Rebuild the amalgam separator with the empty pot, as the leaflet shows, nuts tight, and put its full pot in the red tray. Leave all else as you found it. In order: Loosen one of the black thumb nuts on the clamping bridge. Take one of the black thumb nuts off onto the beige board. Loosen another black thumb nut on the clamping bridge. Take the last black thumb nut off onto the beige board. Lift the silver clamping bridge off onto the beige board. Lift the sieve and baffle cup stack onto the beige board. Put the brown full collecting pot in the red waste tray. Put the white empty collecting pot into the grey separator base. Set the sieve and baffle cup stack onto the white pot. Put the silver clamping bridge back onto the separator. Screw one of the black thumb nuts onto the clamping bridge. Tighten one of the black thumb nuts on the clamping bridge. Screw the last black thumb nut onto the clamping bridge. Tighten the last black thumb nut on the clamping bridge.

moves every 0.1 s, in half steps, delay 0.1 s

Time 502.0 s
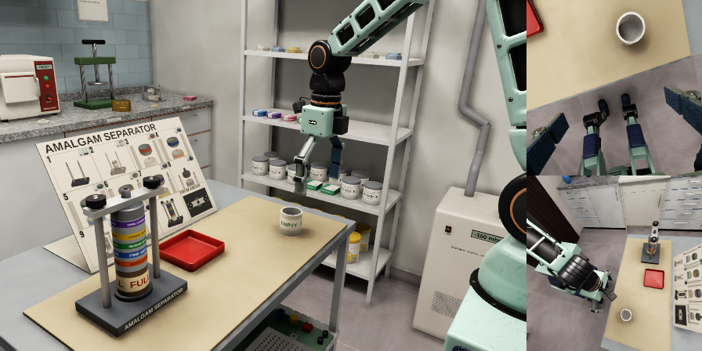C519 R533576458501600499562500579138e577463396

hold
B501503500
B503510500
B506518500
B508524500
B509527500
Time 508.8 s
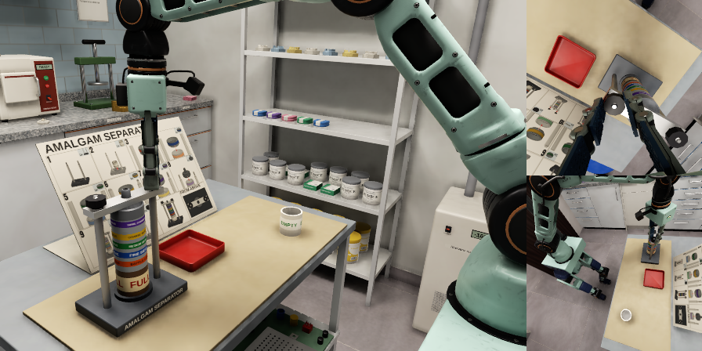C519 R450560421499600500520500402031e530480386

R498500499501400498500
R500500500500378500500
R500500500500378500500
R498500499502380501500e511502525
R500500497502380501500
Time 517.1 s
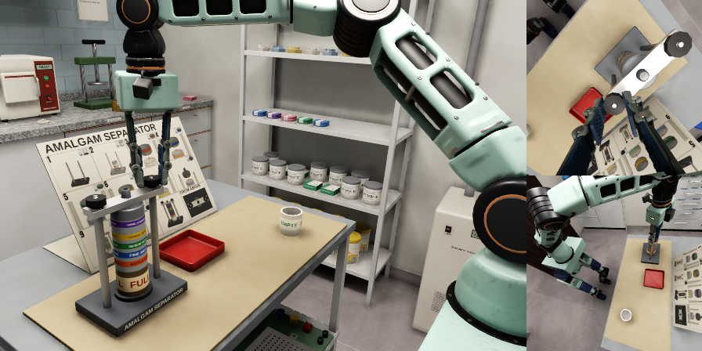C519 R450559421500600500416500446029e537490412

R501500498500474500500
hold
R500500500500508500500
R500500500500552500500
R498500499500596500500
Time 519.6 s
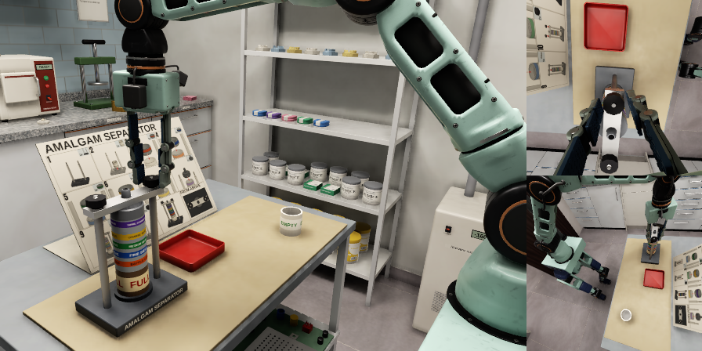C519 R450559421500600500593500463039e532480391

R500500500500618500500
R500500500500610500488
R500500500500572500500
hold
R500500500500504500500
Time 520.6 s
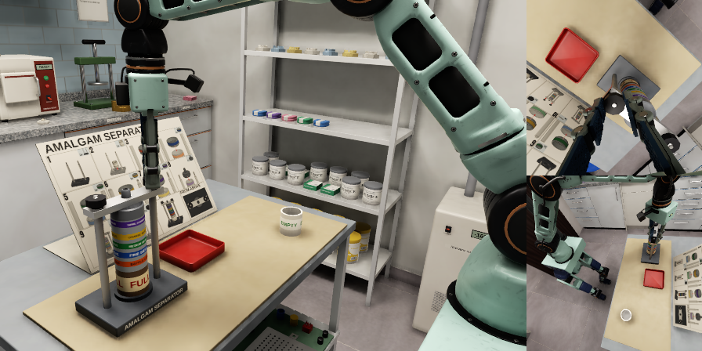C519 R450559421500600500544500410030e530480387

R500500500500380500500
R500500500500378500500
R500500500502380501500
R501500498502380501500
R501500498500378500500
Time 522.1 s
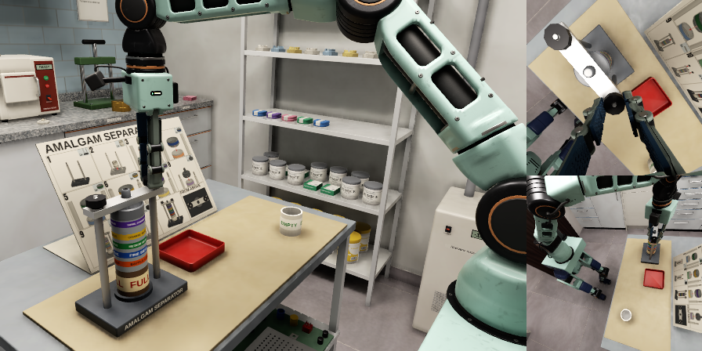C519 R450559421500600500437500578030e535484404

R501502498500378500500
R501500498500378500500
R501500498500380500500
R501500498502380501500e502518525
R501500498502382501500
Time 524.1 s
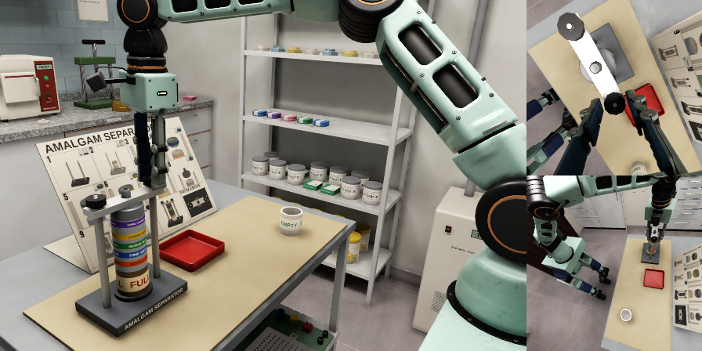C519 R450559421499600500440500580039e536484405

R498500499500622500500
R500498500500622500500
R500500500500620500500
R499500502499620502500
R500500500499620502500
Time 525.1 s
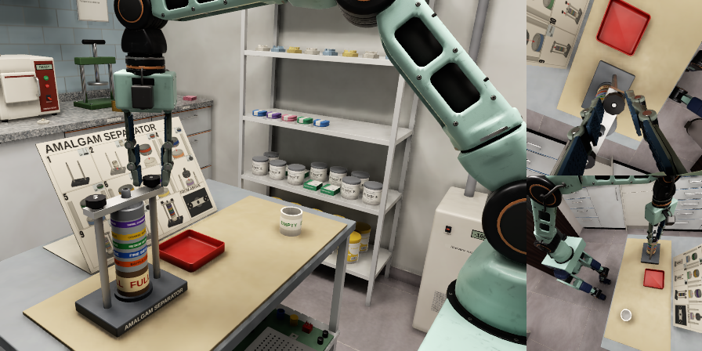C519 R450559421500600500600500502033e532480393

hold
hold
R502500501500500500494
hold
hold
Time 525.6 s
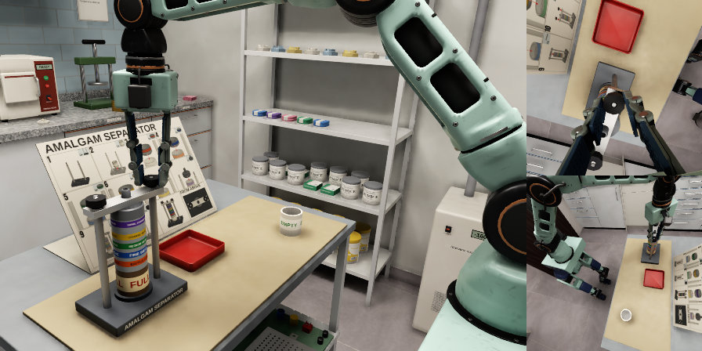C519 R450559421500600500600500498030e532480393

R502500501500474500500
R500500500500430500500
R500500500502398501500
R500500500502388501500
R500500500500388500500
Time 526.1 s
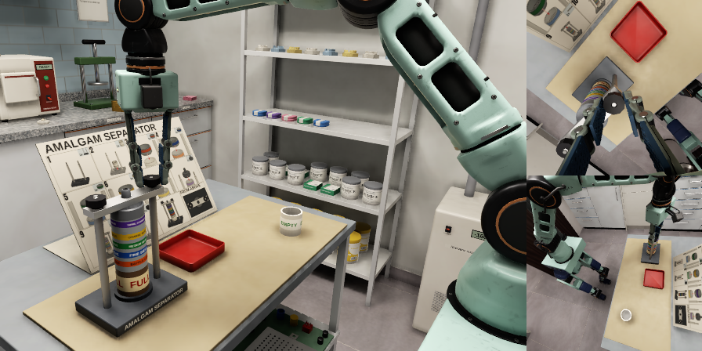C519 R450559421500600500586500550030e533481395

R500500500500386500500e506510526
R500500500500386500500
R500500500500386500500
R500500500503386500500
R498500499502386501500
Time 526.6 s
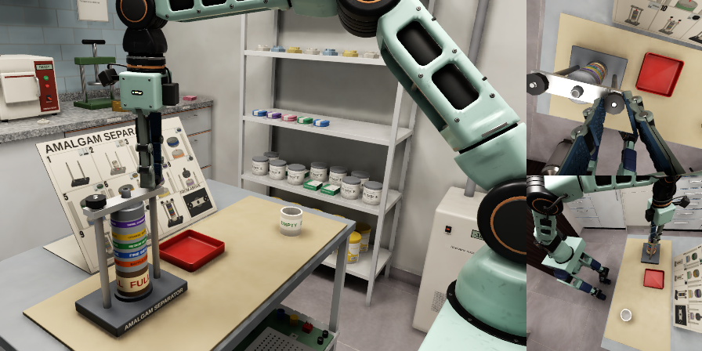C519 R450559421500600500498500600030e535483401

R500500497502386501500
R500500497502386501500
R500500497502386501500e505514525
R500500497502386501500
R500500497500386500500
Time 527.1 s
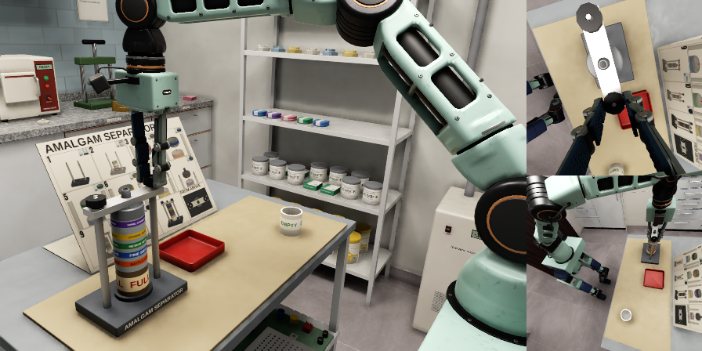C519 R450559422500600500412500547030e536486406

R500500497500386500500
R501500496500388500500
R501500496500386500500
R501500498500386500500
R501500498500386500500e504518527
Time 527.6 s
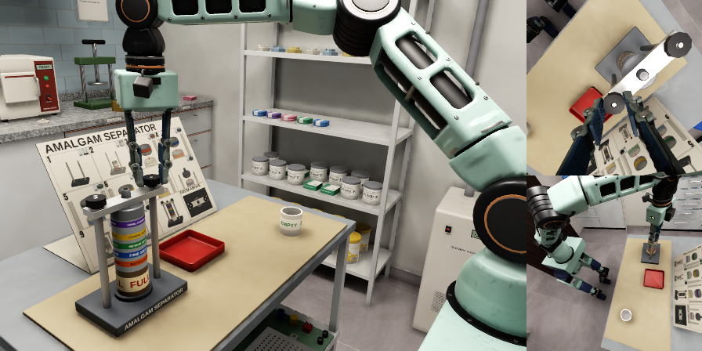C519 R450559422500600501416500446030e536489411

R501498498500410500500
R501494498500456500500
R503490497
R501488498
R501488498
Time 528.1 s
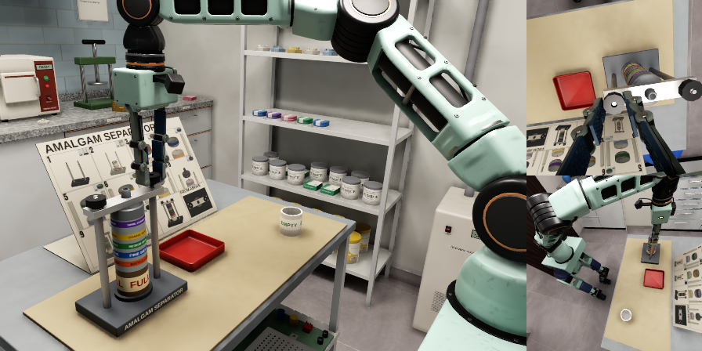C519 R450557422500600501453500412030e537491415

R500486497
R500486497
R501488498
R501490498
hold
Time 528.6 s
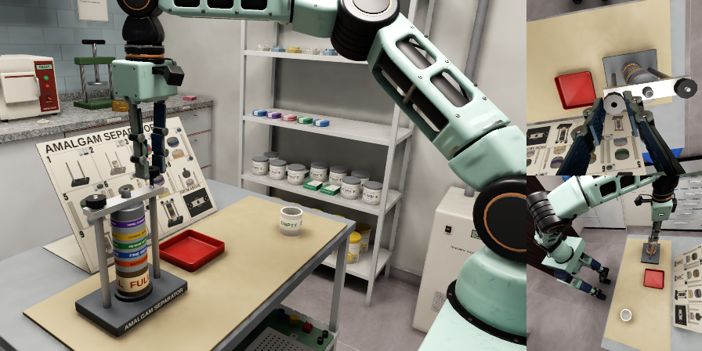C519 R450554421500600500453500412030e537491414

hold
hold
R506494500500508500500
R514490496500520500500
R531498492500540500500
R547514488498562499500
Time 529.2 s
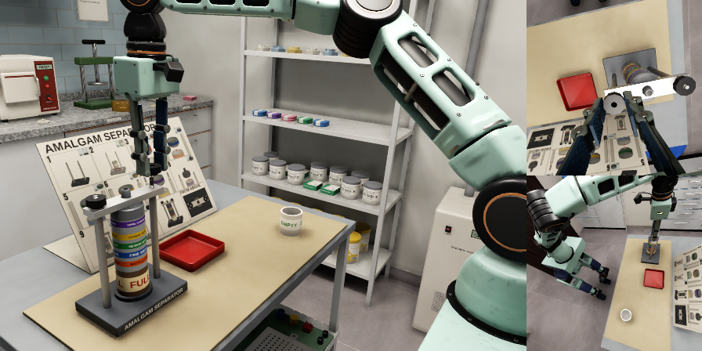C519 R451553421500600501447500415030e538489413

R557530488497584500500
R559540490497596500500
R552552494498602499500
R544562501498606499500e527476484
R536568507498606499500e516486487
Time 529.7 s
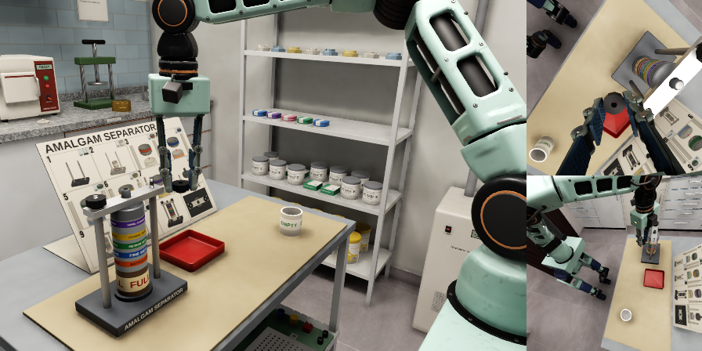C519 R465561418500600500403500477030e551478409

R532572512498606499500
R527574512500604500500
R524576515500604500500
R524578515500604500500
R523580517500604500500
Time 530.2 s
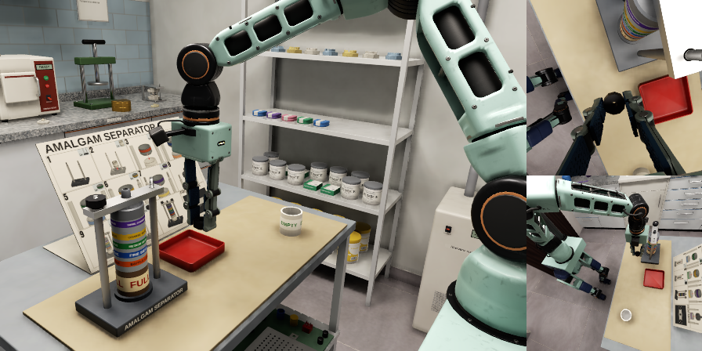C519 R473581421500600500427500568030e552475406

R523580517500606500500
R521578515500604500500
R520574514500592500500
R515568510500572500500
R510558506500542500500e478520513
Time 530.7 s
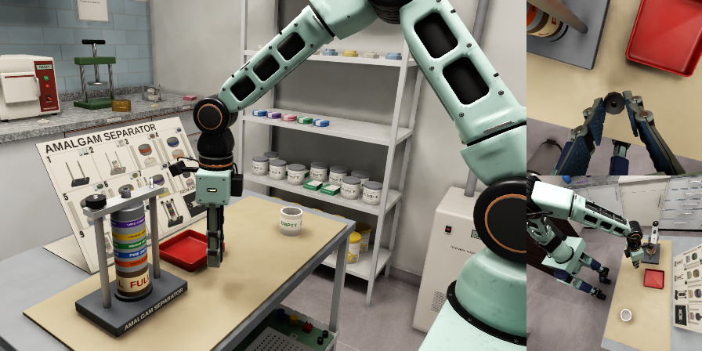C519 R479603425500600500512500599030e545478405

R505546504500518500500
R502530501
R498518499500500500517
R500508500
hold
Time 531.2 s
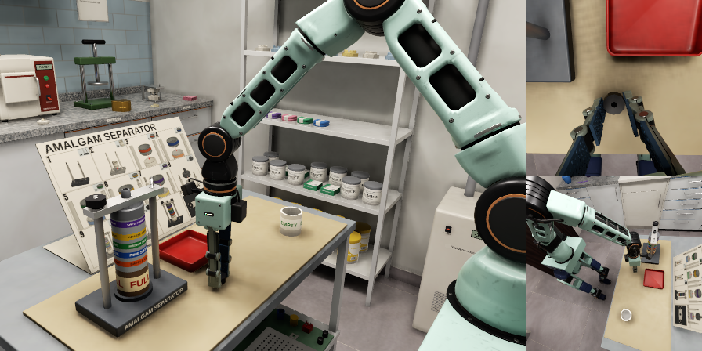C519 R480614426500600500531500595034e540483407

hold
hold
hold
R498478499
R497456497500506500497
R492434488500528500500
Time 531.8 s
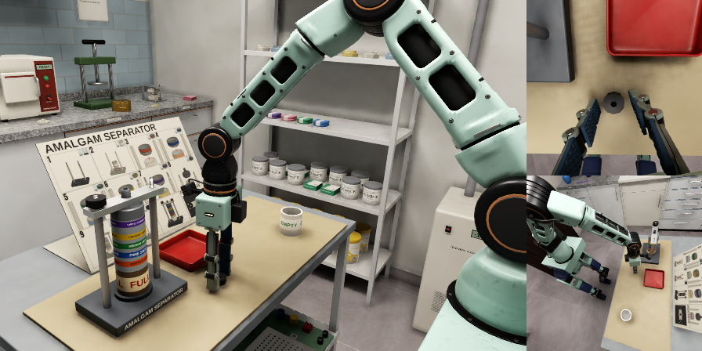C519 R480613426500600500531500595048e541482407

R487420478500552500500
R480402468500574500500
R476392461500588500500
R468388457498596499500
R464392456497598500500
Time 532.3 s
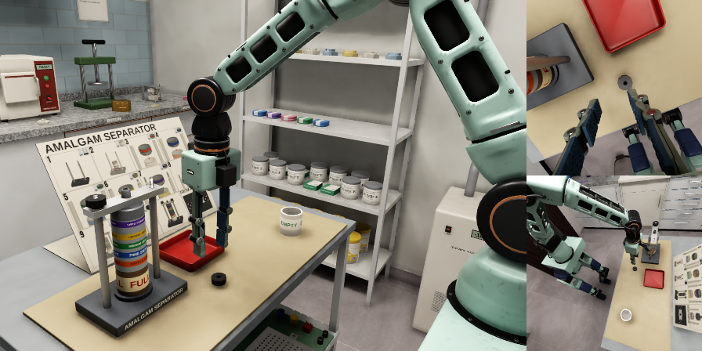C519 R476589419500600501575500566045e546472394

R454396456497598500500
R445400456498598499500
R433406456498600499500
R421418457498600499500e455522482
R410438460498600499500e435538490
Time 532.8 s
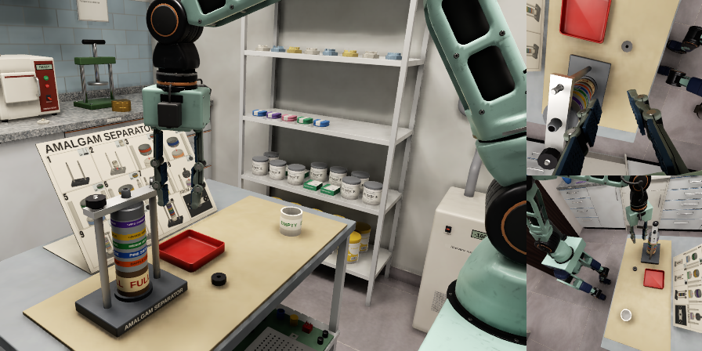C519 R463561407499600500598500480045e544469381

R402456464498598499500
R404476471500588500500
R414490477500572500500
R438500487500552500500
R460504492502534501500
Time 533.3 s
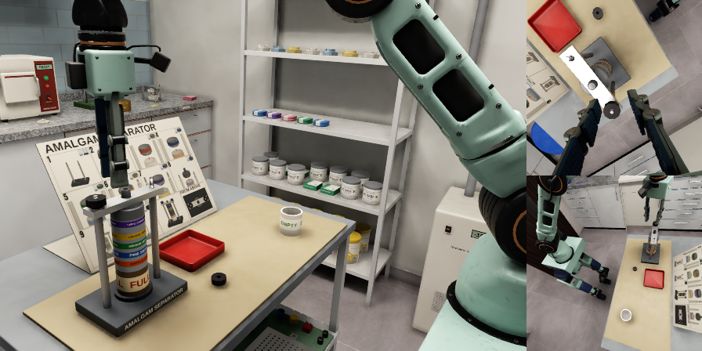C519 R439549398501600500551499414045e524483378

R480502496500516503500
hold
R500502503500500500500
R499502502
hold
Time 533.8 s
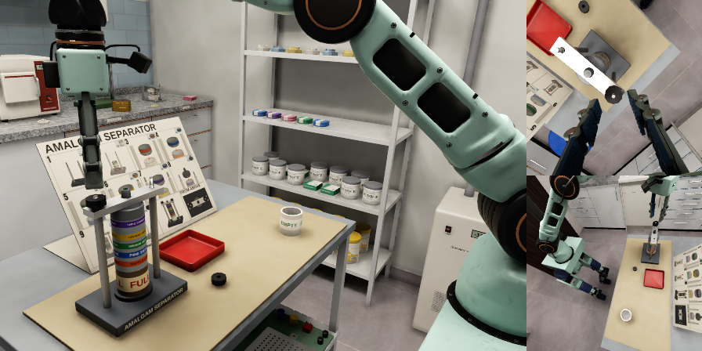C519 R434550397500600500538500407045e519488377

hold
R502512501
R500524503
R499534502
R500536500
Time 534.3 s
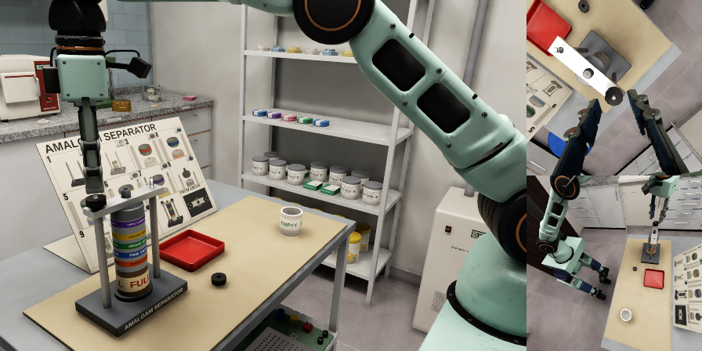C519 R433552397500600500538500407045e519488377

R500534500
R500524500
R500512500
R500504500
hold
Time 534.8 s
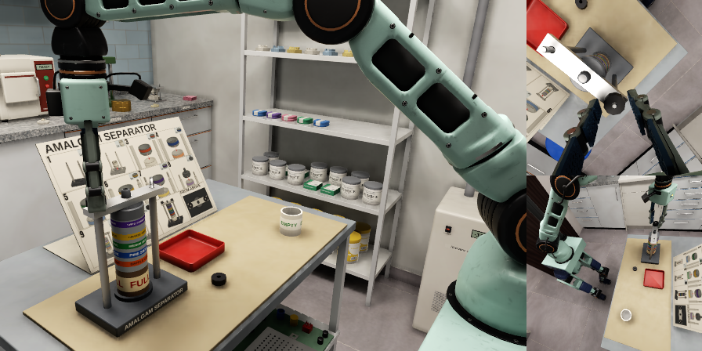C519 R433560397500600500538500407045e519488377

R500500500500500500478
hold
hold
hold
hold
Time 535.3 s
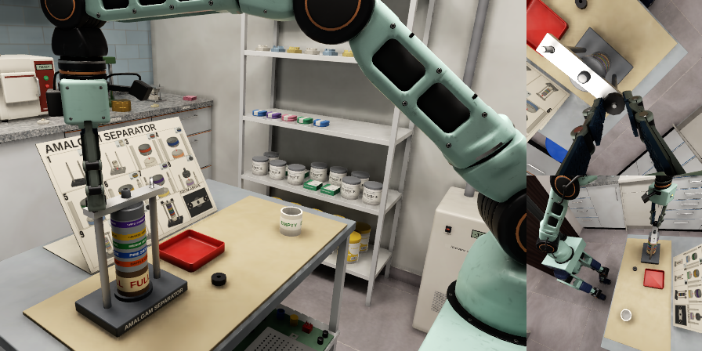C519 R433560397500600500538500407030e519488377

hold
hold
R500500500500500500490
hold
hold
hold
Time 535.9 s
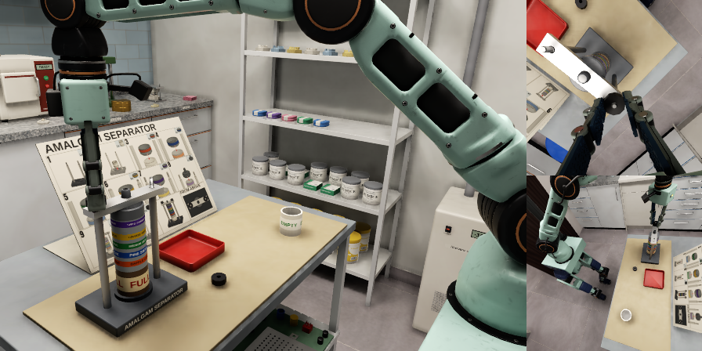C519 R433560397500600500538500407030e519488377

hold
R500500500500452500500
R500500500502402501500
R500500500502382501500
R500500500502380501500
R500500500502378501500
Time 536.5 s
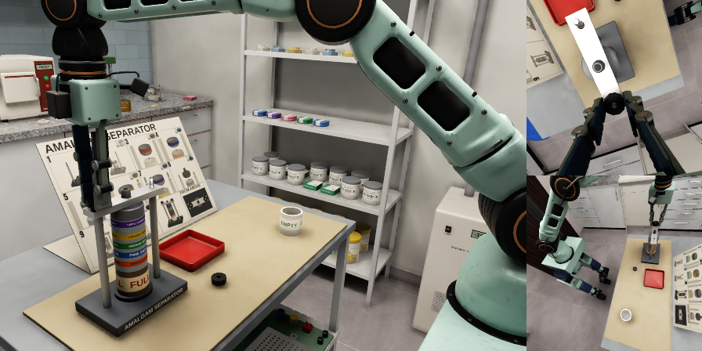C519 R433560397500600500582500442030e519488380

R500500500502378501500
R500500500502378501500
R500500500502380501500e506502524
R500500500502380501500
R501500498500380500500
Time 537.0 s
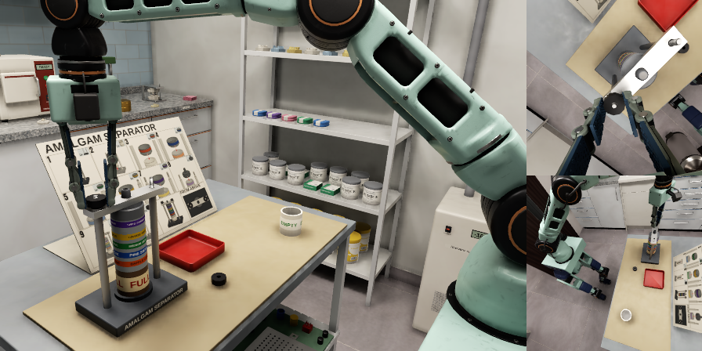C519 R433560398500600500587500550030e520489385

R501500498500380500500
R501500498500378500500
R501500498500378500500
R501500498500380500500
R501500498500380500500
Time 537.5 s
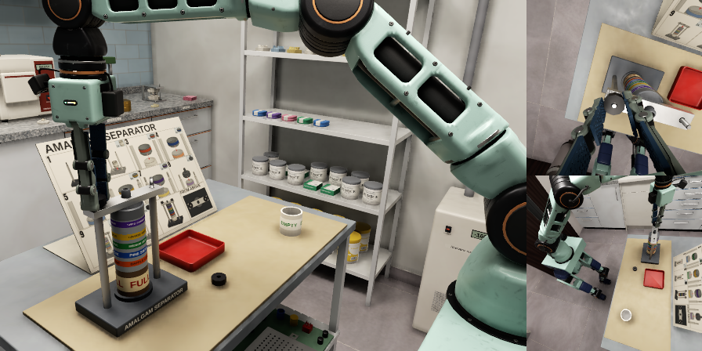C519 R433559397500600500492500600030e521490390

R501500498502380501500
R501500498502380501500e500510521
R501500498502380501500
R500500500502380501500
R501500498502380501500
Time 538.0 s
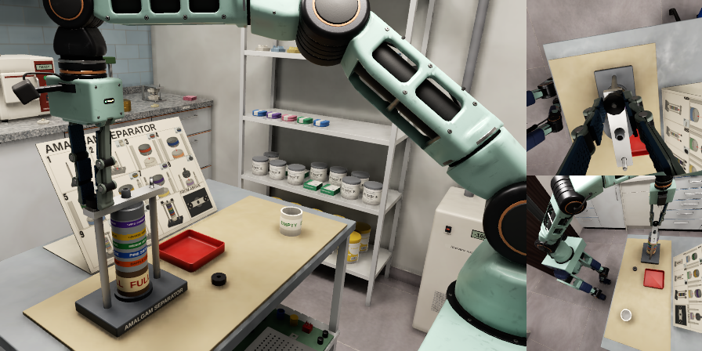C519 R433559398500600499407500537030e521493395

R501500498502380501500
R501500498502378501500
R501500498502380501500
R500500500500388503510
R500500500499430502509e501510517
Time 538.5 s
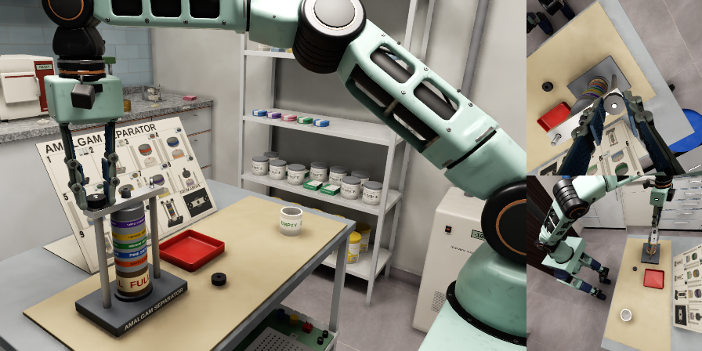C519 R433559398500600500427501432030e520495398

R500500500500474500500
R500500500500496500500
R500500497500508500500
R500500500500550500500
R500500500499596502500
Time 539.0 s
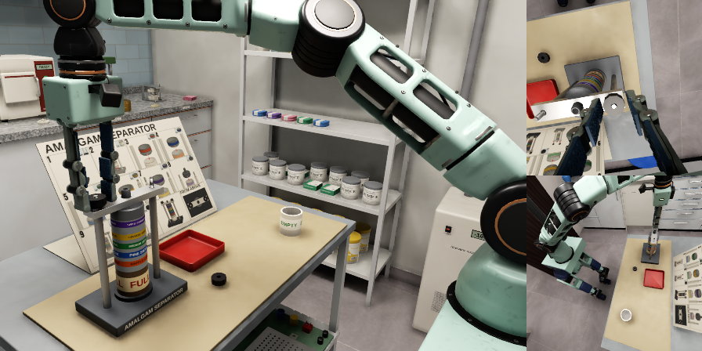C519 R433559397500600500450500414039e521496400

R499500502499616502500
R500498500498620499500
R500500500498622499500
R500500500500620500500
R500500500500620500500e499492489
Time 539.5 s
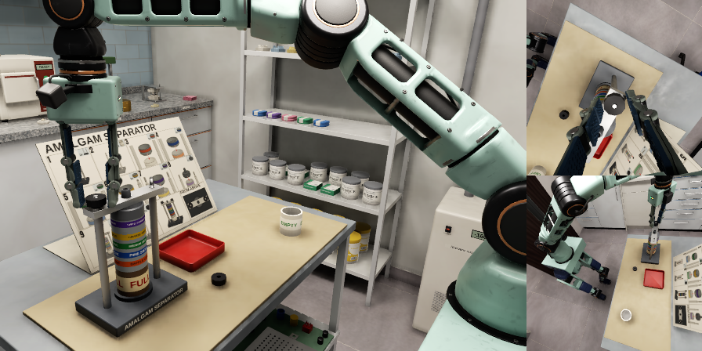C519 R433559397500600500400500497039e521493396

R500500500498620499500
R500500500498622499500
R500498500500622500500
R500500500500620500500
R500500500499620502500
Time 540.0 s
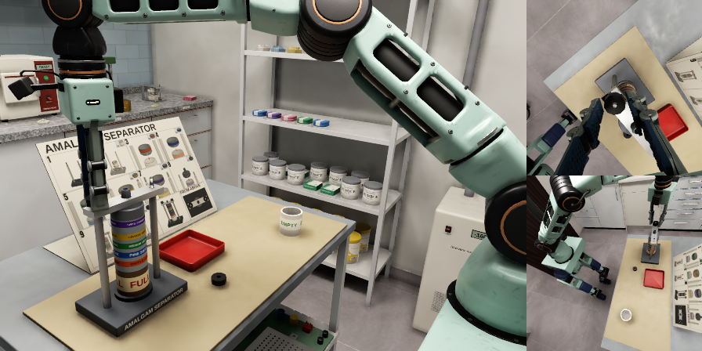C519 R433559397500600500454500589039e521491391

R499500502499620502500
R500500500498620499500
R500500500498622499500
R500500500498620499500
R500498500499618502500e499496489
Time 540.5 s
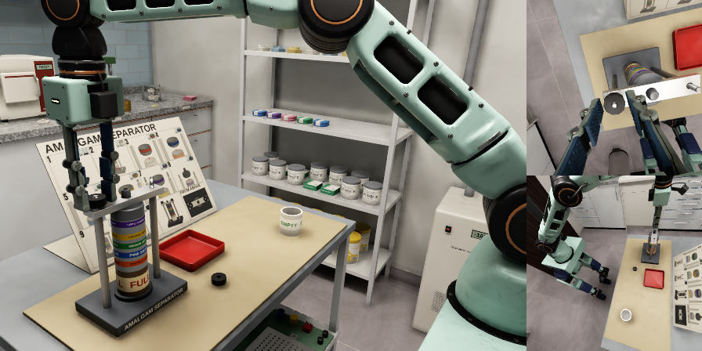C519 R433559397500600500561500579039e520489386

R500500500500620500500
R500500500500622500500
R500500500500622500500
R500500500499620502500
R500500500499620502500
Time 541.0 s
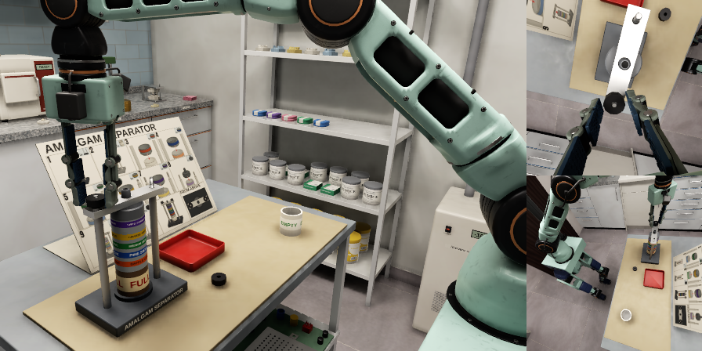C519 R433559397500600500598500480039e520488381

R500500500498620499500
R500500500498612499488
R499500502500570500500
R502500501500526500500
hold
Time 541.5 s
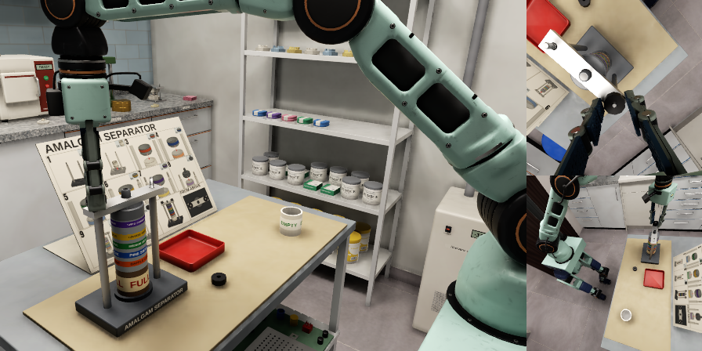C519 R433559397500600500539500408031e519488377

hold
hold
R500500500500448500496
R500500500502400501500
R500500500502380501500e506500524
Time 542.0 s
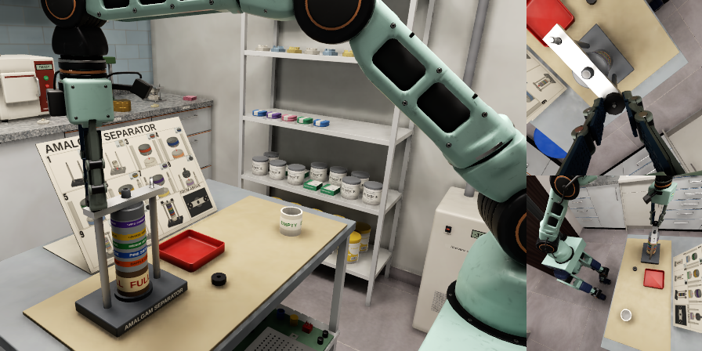C519 R433559397500600500559500419029e519488378

R500500500502380501500
R500500500500378500500
R500500500500378500500
R500500500500380500500
R500500500500380500500
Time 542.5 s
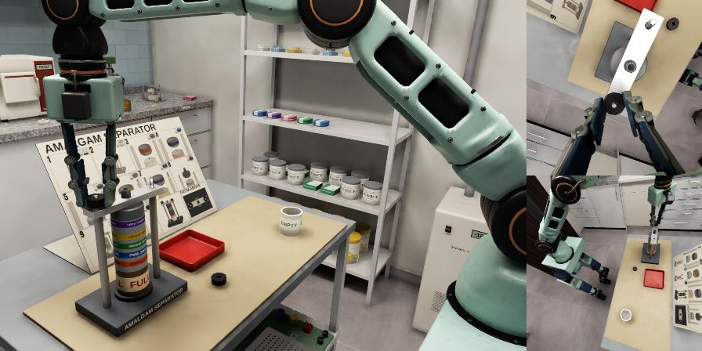C519 R433559397500600500598500518029e520488383

R500500500502380501500
R500500500502380501500
R500500500501380498500
R500500500501380498500
R500500500502380501500e503506524
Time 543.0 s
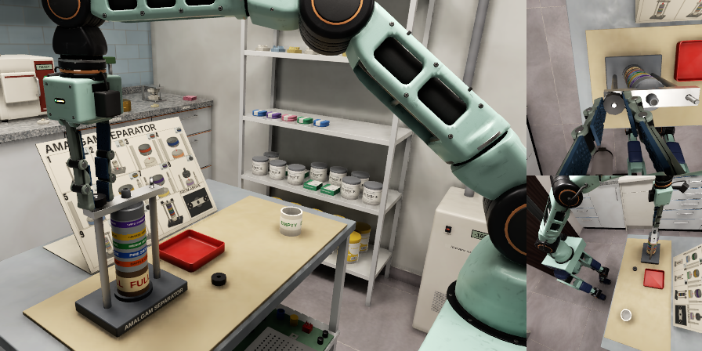C519 R433559397500600500526500597029e520489387

R500500500502380501500
R500500500500380500500
R500500500500378500500
R501500498502380501500
R501500498502378501500
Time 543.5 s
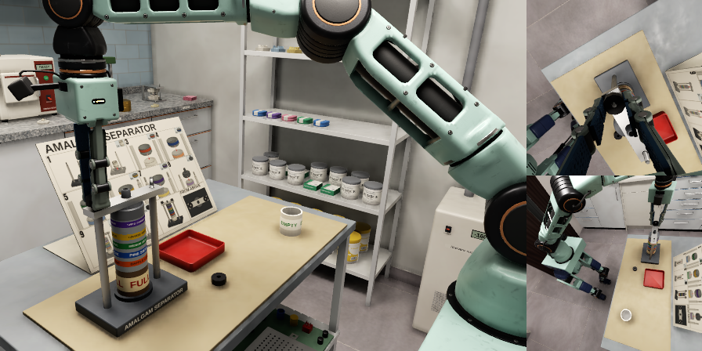C519 R433559398500600500424500565029e521492392

R501500498500380500500
R500500500500380500500
R500500500500380500500e499514520
R501500498502380501500
R501500498502380501500
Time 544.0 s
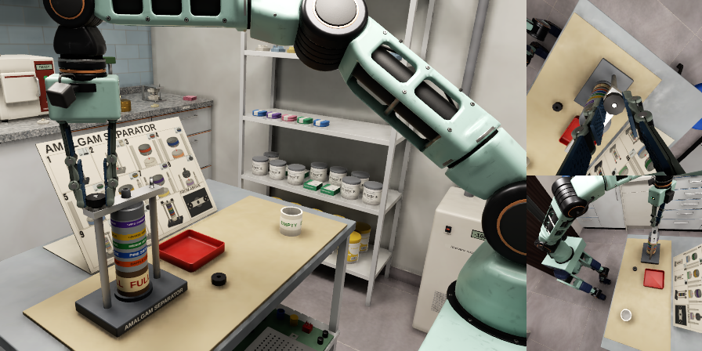C519 R433559398500600500408500460029e521494397

R501500498500388500510
R500500500500428500500
R500500500500472500500
hold
R500500500500510500500
